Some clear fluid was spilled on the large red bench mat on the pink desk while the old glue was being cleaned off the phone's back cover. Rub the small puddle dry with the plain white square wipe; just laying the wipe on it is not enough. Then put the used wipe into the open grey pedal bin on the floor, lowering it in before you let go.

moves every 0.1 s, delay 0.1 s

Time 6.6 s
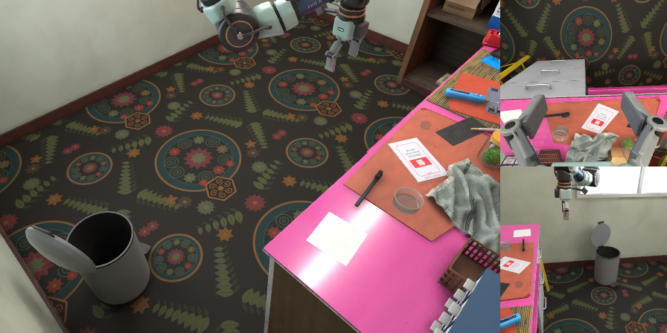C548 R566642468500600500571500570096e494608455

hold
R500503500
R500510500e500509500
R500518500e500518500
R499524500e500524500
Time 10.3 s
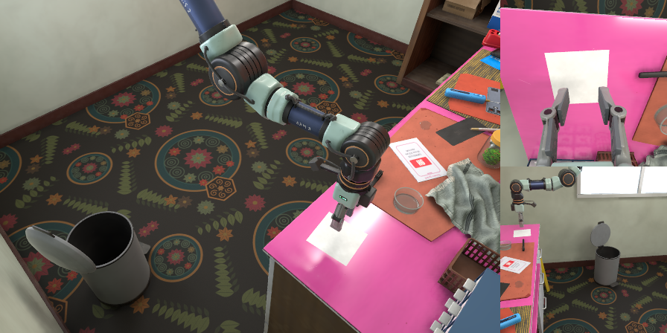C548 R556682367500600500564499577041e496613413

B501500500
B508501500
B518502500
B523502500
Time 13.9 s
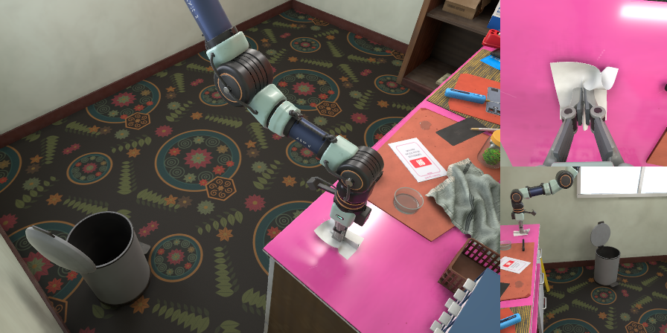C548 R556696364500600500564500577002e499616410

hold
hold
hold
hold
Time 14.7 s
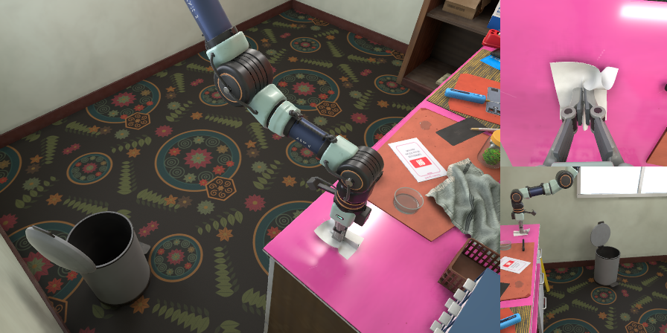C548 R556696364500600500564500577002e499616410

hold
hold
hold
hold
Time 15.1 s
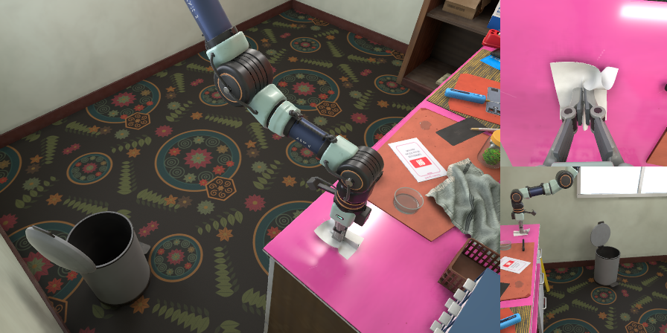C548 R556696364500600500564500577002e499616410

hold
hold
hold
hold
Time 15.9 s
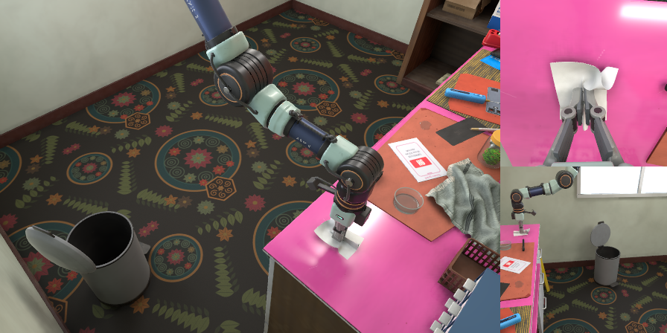C548 R556696364500600500564500577002e499616410

hold
hold
hold
hold
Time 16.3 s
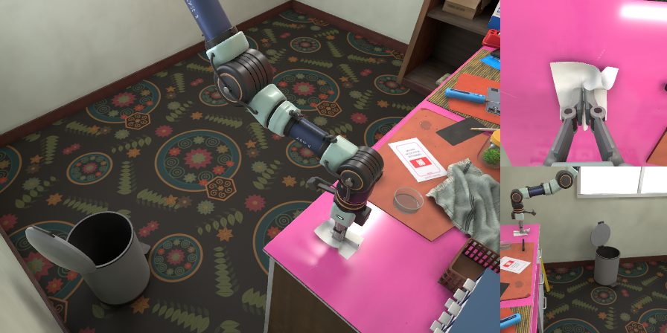C548 R556696364500600500564500577002e499616410

hold
hold
hold
hold
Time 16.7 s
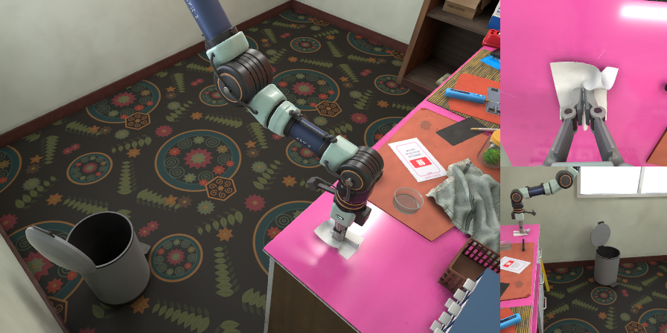C548 R556696364500600500564500577002e499616410

hold
hold
hold
hold
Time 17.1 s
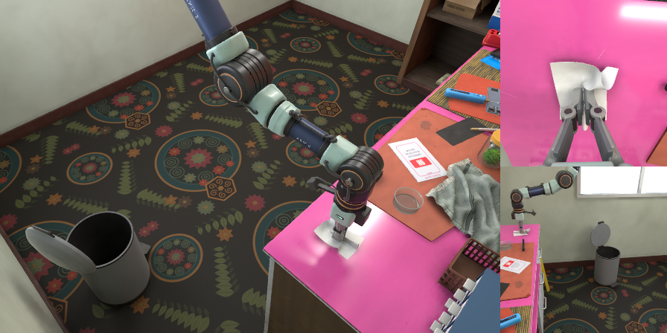C548 R556696364500600500564500577002e499616410

hold
hold
hold
hold
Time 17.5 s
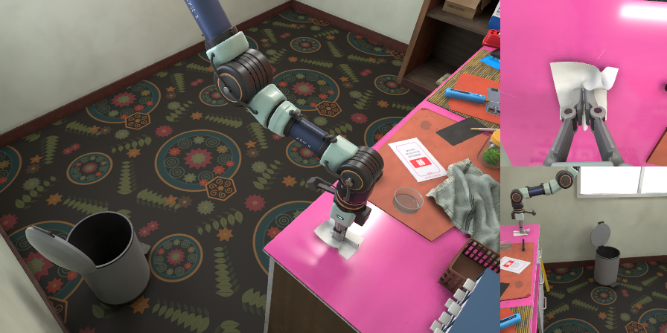C548 R556696364500600500564500577002e499616410

hold
hold
hold
R500491500
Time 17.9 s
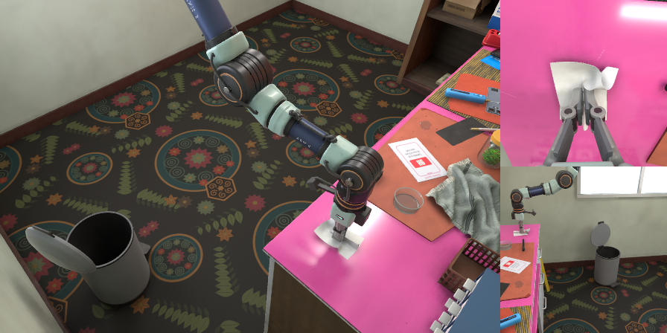C548 R556696364500600500564500577002e499616410

R500478501
R502463507
R503456515
R506458527
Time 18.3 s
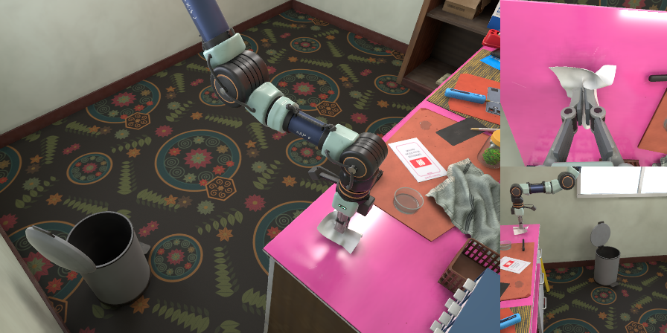C548 R557680368501600499564500577002e496619414

R507466535
R506476534
R504484525
R502492513
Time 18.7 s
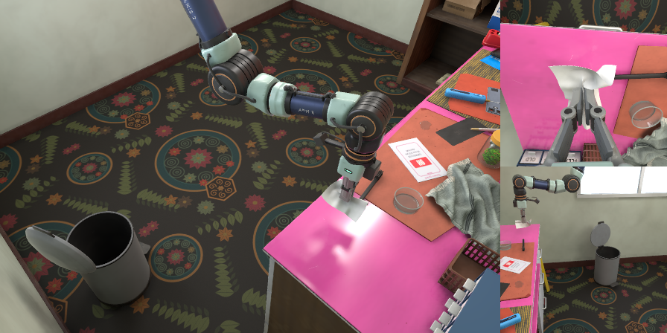C548 R559672379501600499564500577002e494621420

hold
hold
hold
hold
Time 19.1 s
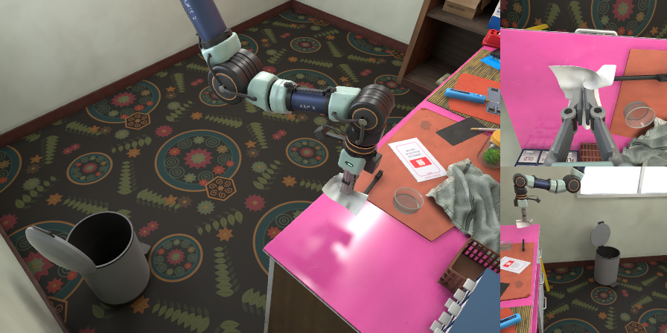C548 R559671380500600500564500577002e494621421

hold
B500502500
B500509500
B500519500
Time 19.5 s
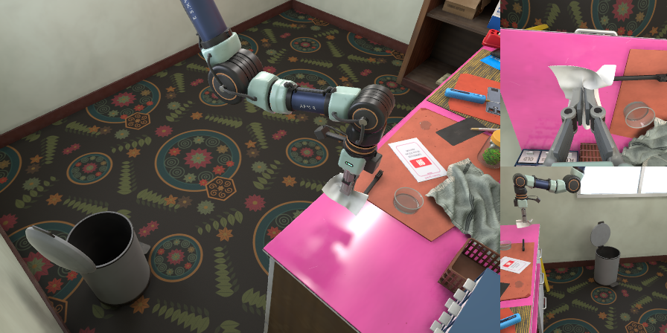C548 R560671382500600500564500577002e495621421

B500531499
B500541499
B500550499
B499557499
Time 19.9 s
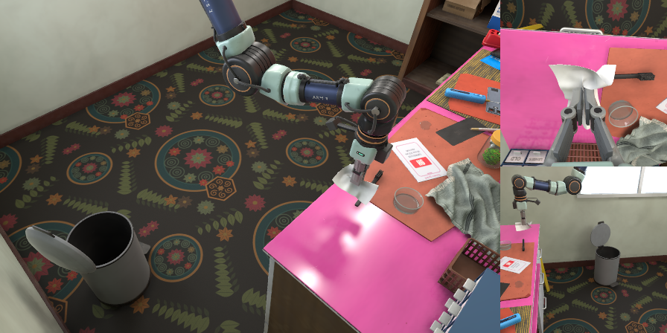C548 R573671394500600500564500577002e506621432

B499563499
B499567499
R501500500 B500571499
B500573498
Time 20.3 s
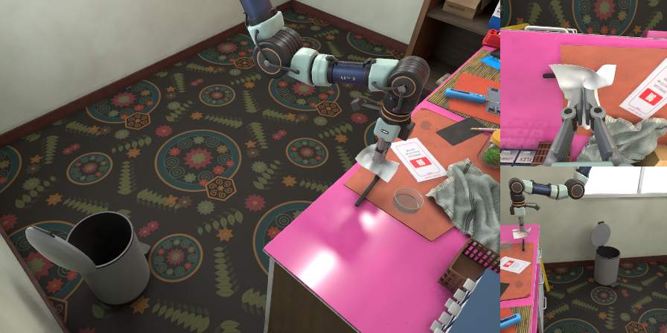C548 R592671413500600500564500577002e525621451

B500573498
B499572499
B499567499
B499563499
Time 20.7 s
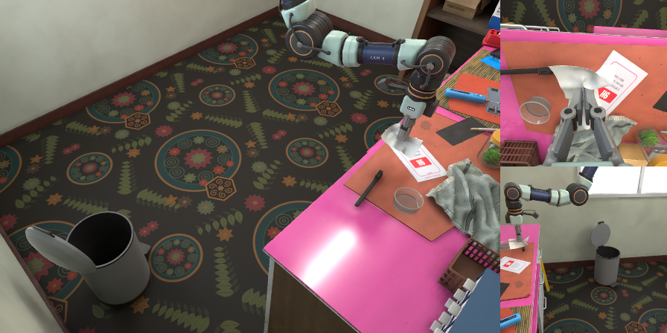C548 R610671431500600500564500577002e546621472

B500556499
B500549499
B500541499
B499531499
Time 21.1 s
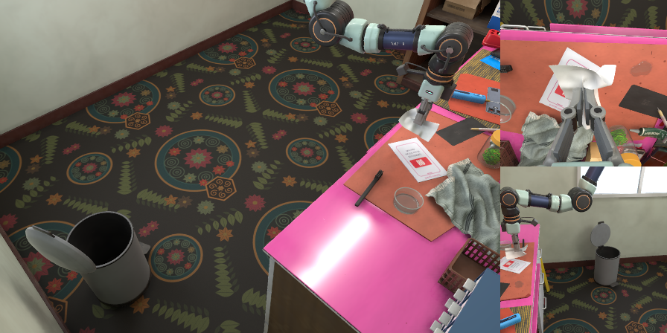C548 R625671445500600500565500576002e561621486

B500520500
B500509500
hold
hold
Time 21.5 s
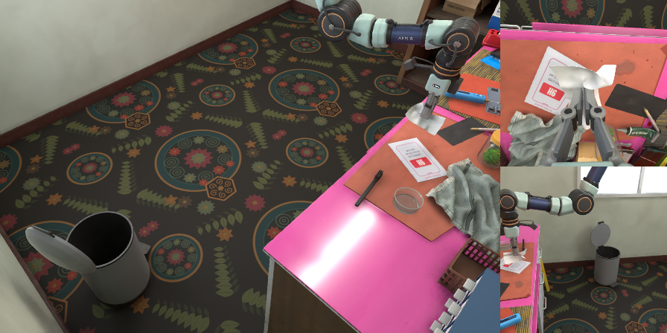C548 R629671449500600500565500576002e565621490

hold
hold
hold
R505504507
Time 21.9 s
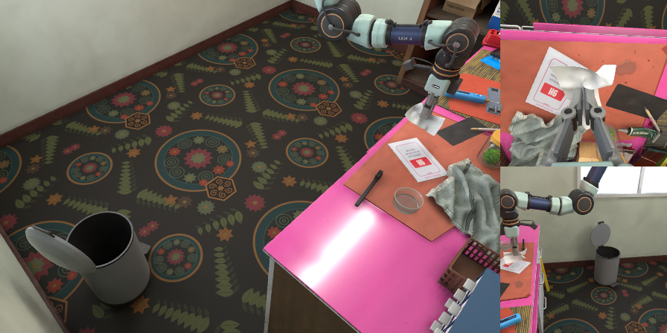C548 R629671449500600500565500576002e564621490

R512510514
R520516524
R525520529
R526524532
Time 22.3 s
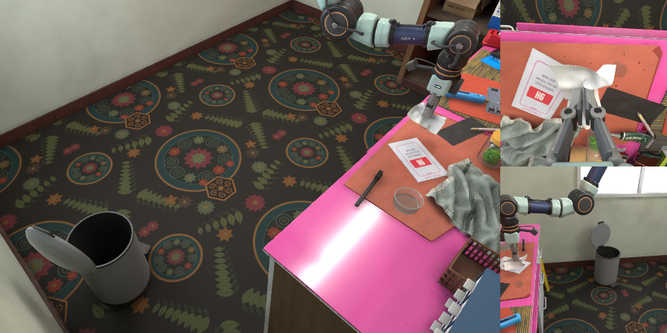C548 R636677457500600500565500576002e568620492

R523526529
R517528521
R511529513
R505525506
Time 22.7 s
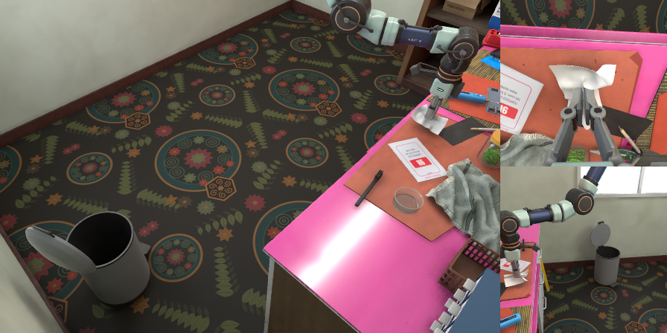C548 R644688466500600500565500576002e574618494

R501520502
R496512503
R493504505
R496501505
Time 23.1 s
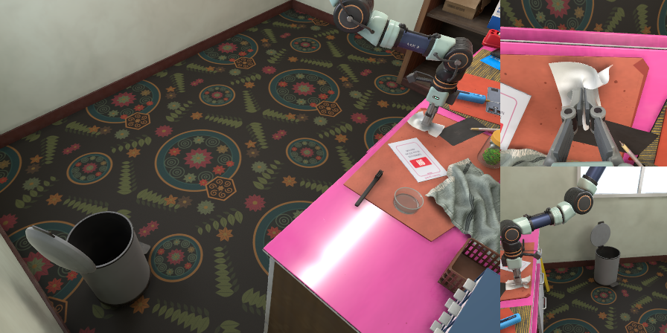C548 R643694468500600500565500576002e573618495

R502500501
R509499496
R511499492
R509500491
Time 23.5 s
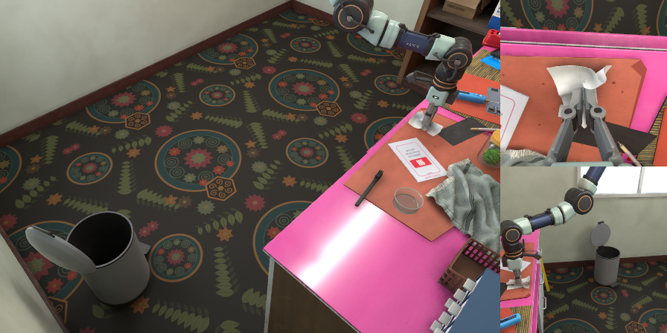C548 R645694466500600500565500576002e576616494

R504500492
R495500497
R488500502
R487501507
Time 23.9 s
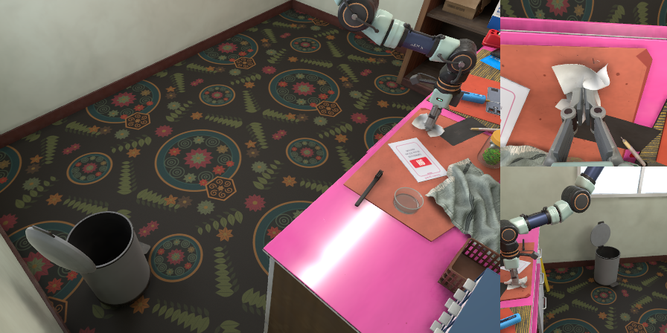C548 R643694466500600500565500576002e575617493

R490501511
R500500511
R509500509
R516500501
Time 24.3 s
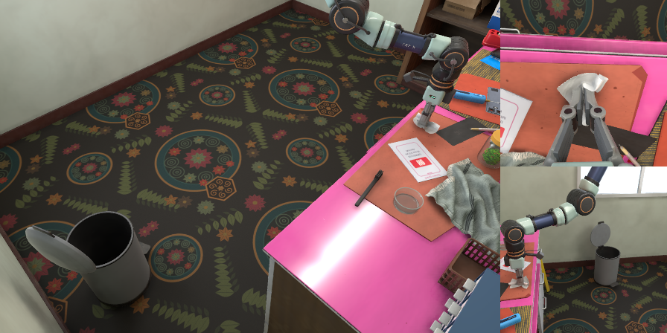C548 R644694470500600500565500576002e573618496

R516499493
R507499485
R497499482
R487500487
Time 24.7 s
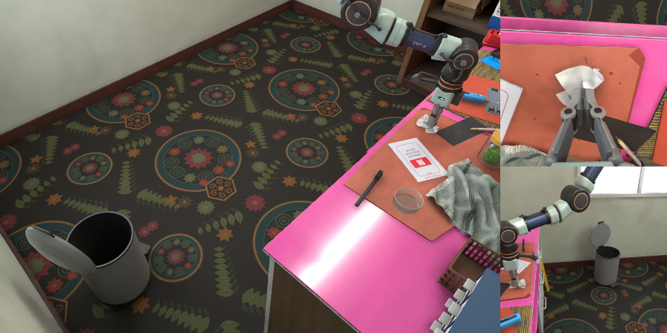C548 R647694465500600500565500576002e578614492

R482501496
R485501509
R492501518
R504500520
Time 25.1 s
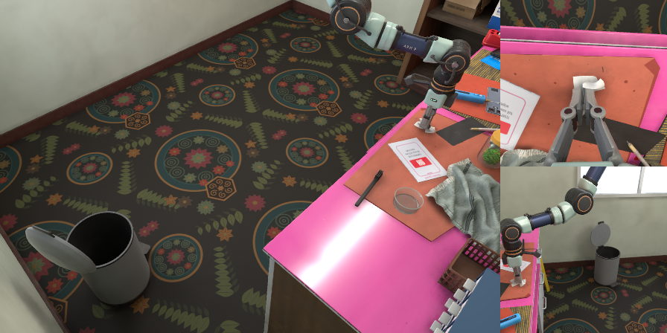C548 R641694467500600500565500576002e572619495

R512500516
R516500506
R514500495
R503500485
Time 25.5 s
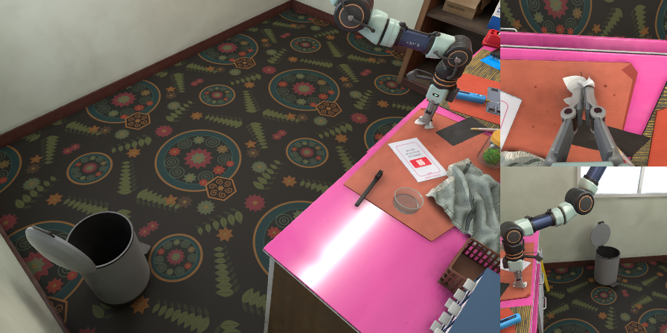C548 R646694469500600500565500576002e577616495

R493500482
R482500488
R479500497
R483501510
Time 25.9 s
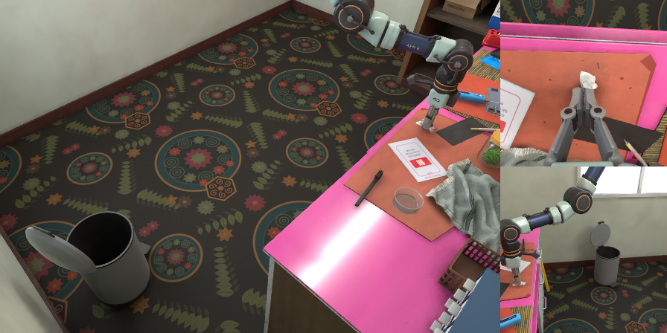C548 R641694465500600500565500576002e572619494

R492501518
R504500521
R512500517
R518499505
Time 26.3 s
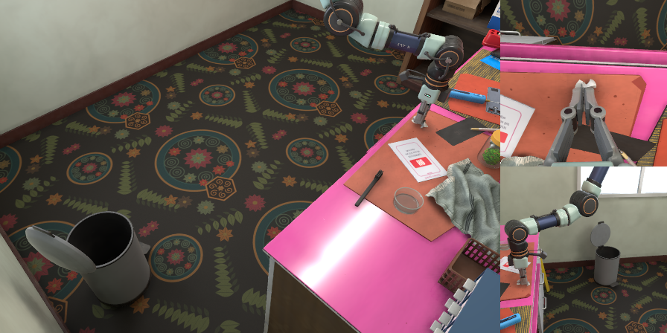C548 R641694472500600500565500576002e570620497

R515500493
R505500483
R495500482
R486500488
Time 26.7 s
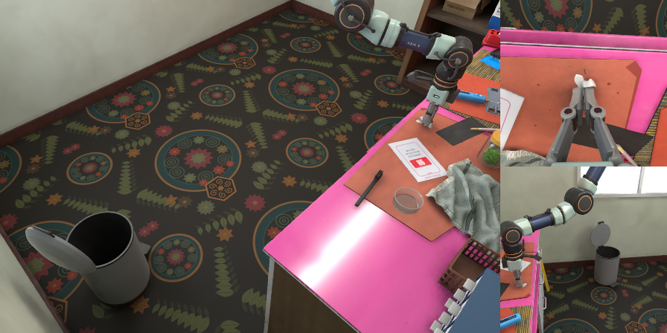C548 R644694467500600500565500576002e574617494

R484500498
R486501508
R492502515
R504502515
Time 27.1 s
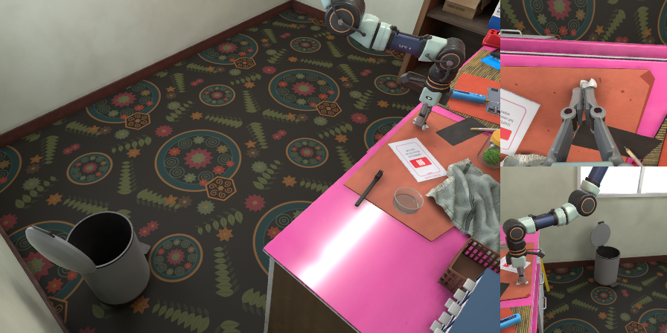C548 R638695470500600500565500576002e568621497

R513502509
R518501499
R517501490
R511501484
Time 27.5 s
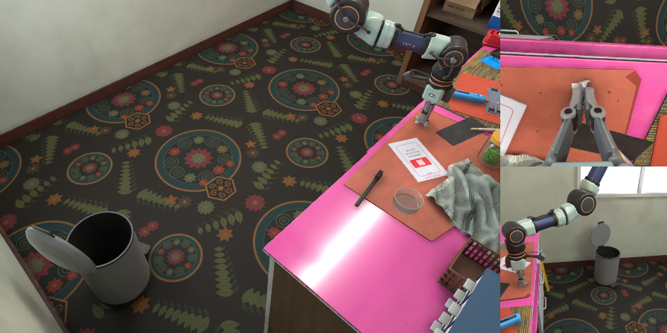C548 R645695469500600500565500576002e575617495

R502501482
R492501489
R487501497
R488501507
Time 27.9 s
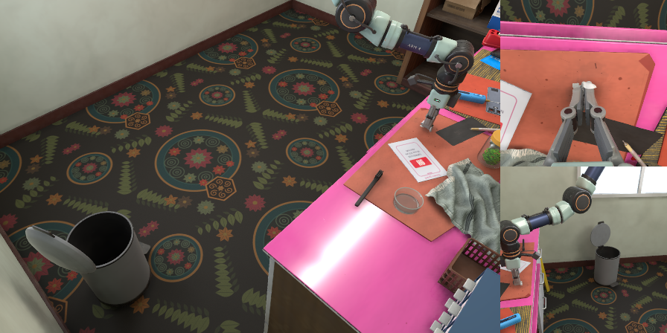C548 R642695466500600500565500576002e574617494

R492499511
R494490506
R493480493
R488473476
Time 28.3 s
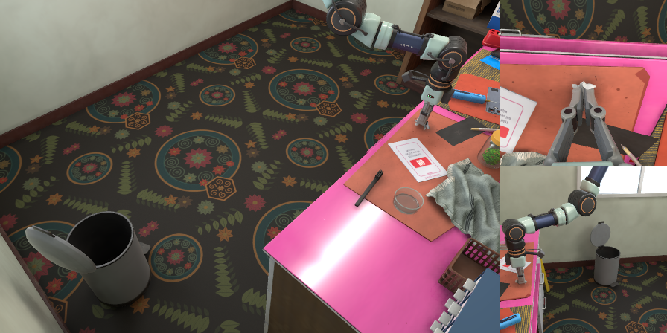C548 R639691467501600500565500576002e569620496

R484474467
R483480467
R488488474
R493495486
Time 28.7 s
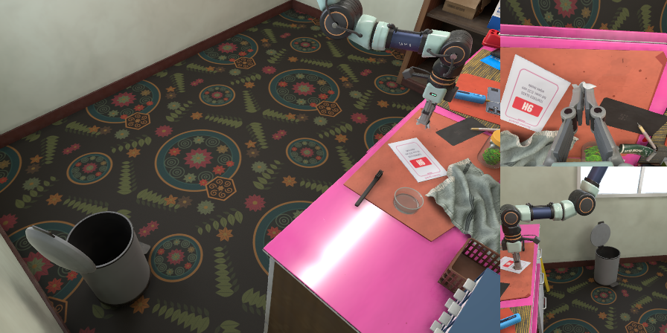C548 R633683455501600500565499576002e566621492

hold
hold
hold
R491495499
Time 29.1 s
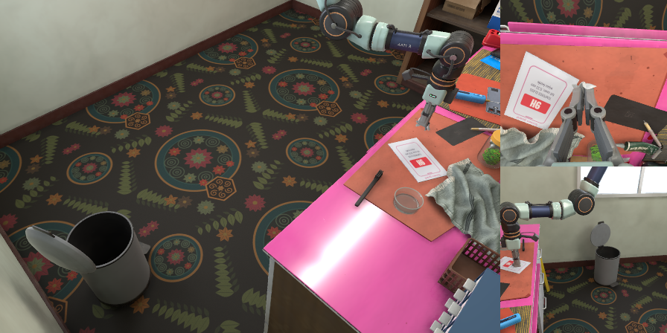C548 R633682454500600500565500576002e566621491

R481489499
R467483498
R458480497
R450481496
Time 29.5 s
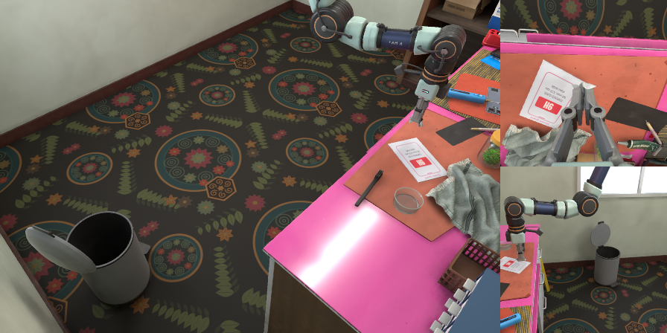C548 R621676453501600500565500576002e557625494

R447485497
R447490497
R446495497
R445499497
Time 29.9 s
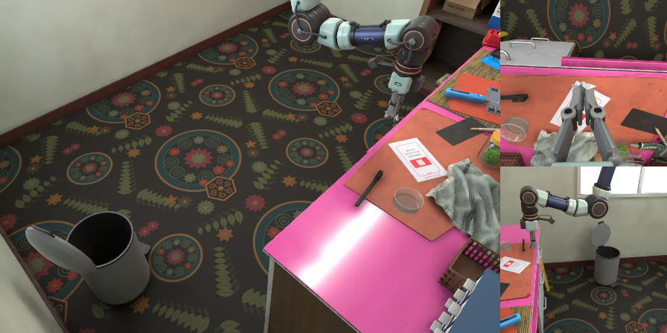C548 R597671452501600500565499576002e543630500

R446500497
R446500496
R448501497
R460501498
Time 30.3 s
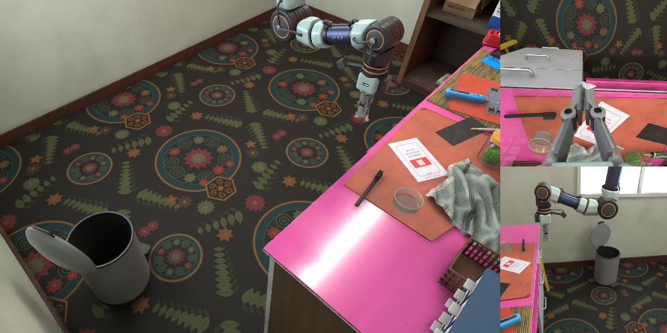C548 R578671451501600500565499576002e532632509

R473501499
R486500499
hold
R499500500
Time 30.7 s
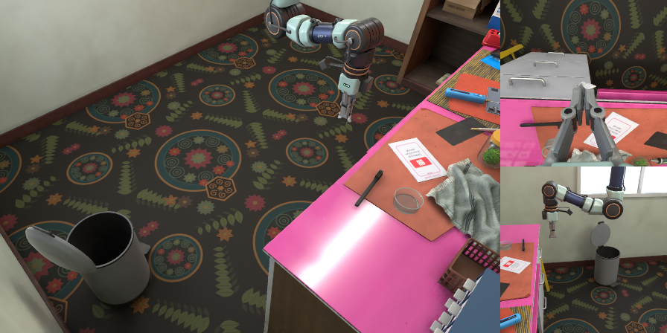C548 R571671450501600500565500576002e529632512

hold
hold
hold
B500498498
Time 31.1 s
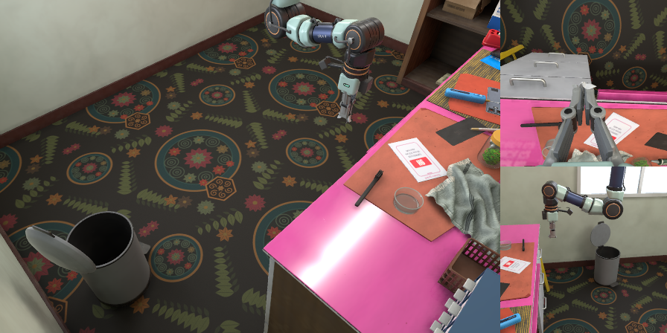C548 R571671450500600500565500576002e529632512

B499493492
B498485483
B497477473
B496469464
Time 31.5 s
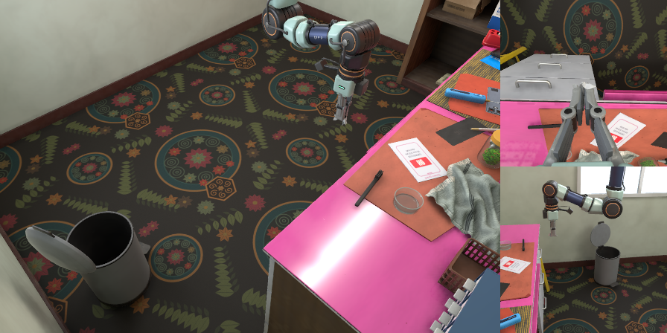C548 R562671444500600500569500573002e525632509

B495461455
B494454447
B492449440
B491444434
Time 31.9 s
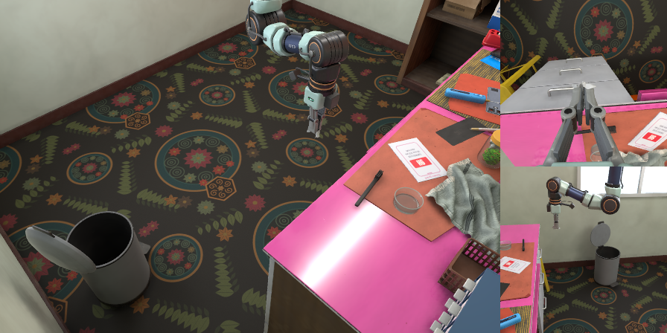C548 R536671429500600500579500561002e510632499

B490439427
B489434421
B487430417
B487428415
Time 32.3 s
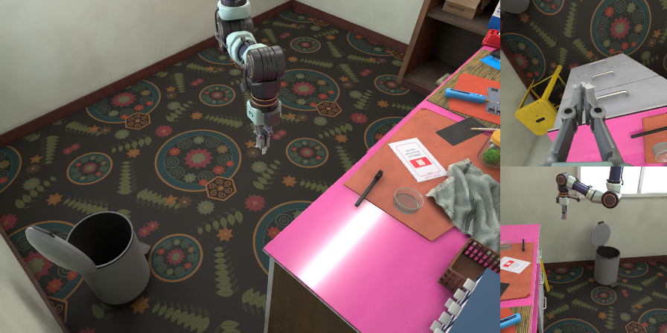C548 R494671415500600500591500542002e485632489

B487427413
B487427413
B487427413
B487428415
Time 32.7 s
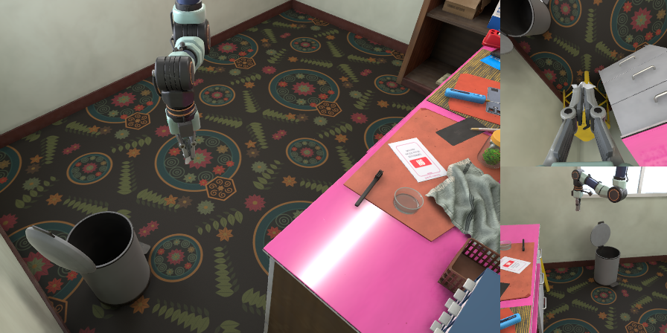C548 R445671411500600500598500519002e455632485

B487429416
B488433420
B489436424
R500500500 B490442431
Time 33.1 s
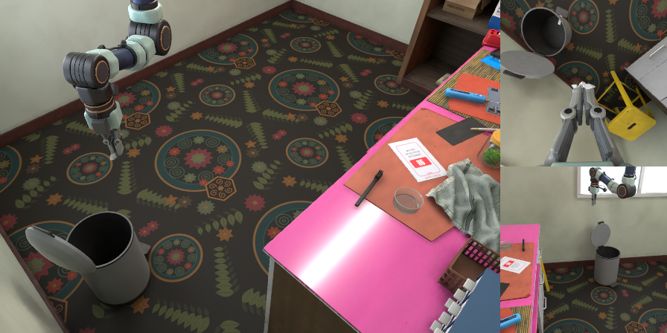C548 R406671416500600500600500499002e427632488

B491446436
B493452443
B495459452
B496466460
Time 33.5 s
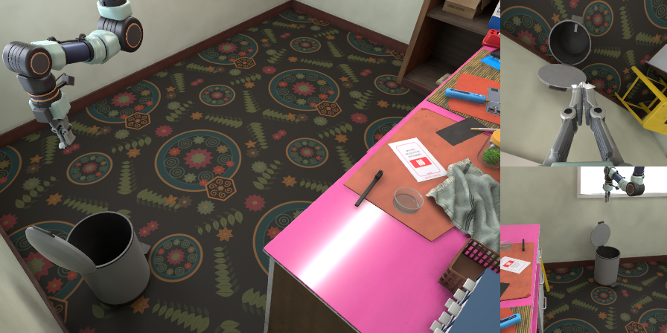C548 R375671427500600500598500482002e407632493

B496473468
B497482478
B499490488
hold
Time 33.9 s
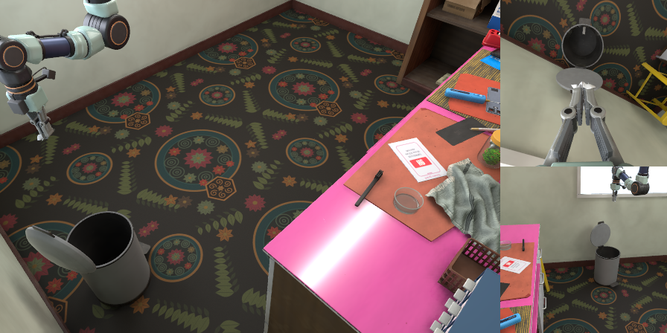C548 R362671433500600500597500475002e399632497

hold
hold
hold
hold
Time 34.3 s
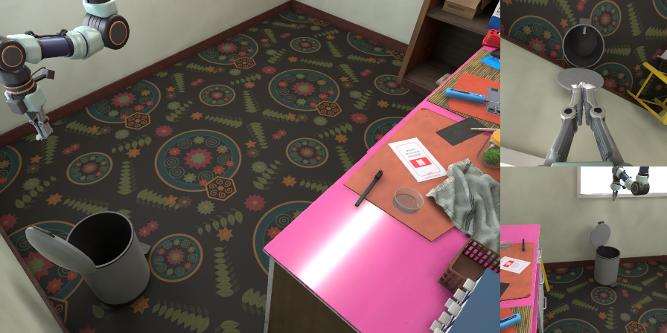C548 R362671433500600500597500475002e399632497

R500501500
R500503500e500503500
R500507500e500508500
R500512500e500513500
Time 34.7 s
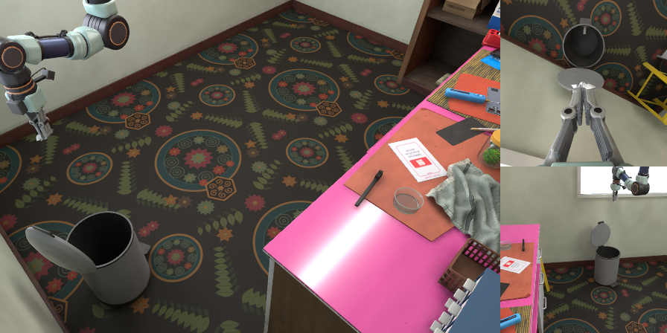C548 R362672433500600500597500475002e399633497

R500517500e500517500
R500520500e500520500
R500524500e500522501
R500527500e501522501
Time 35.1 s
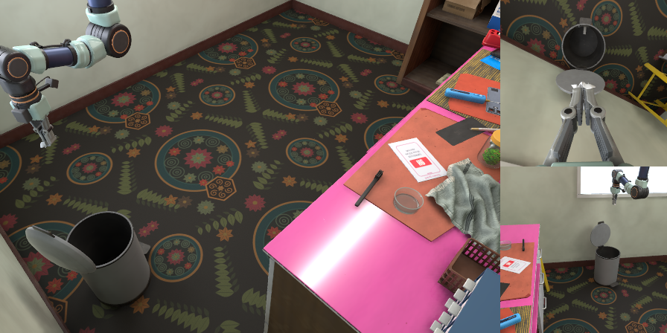C548 R362681433500600500597500475002e399641497

R500526500e501522501
R500523500e500522501
R500520500e500521500
R500521500e500521500
